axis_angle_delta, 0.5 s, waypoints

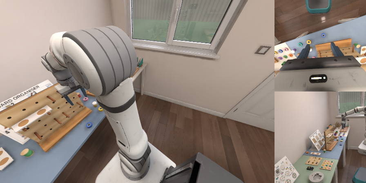R 477 17 341, -1 0 -100, -4 100 0, 72. Base. Head -51 42. Camera -23 85 737, 47 -57 -67, -78 -63 0

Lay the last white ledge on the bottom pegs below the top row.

position: 0.0 0.0 -11.9
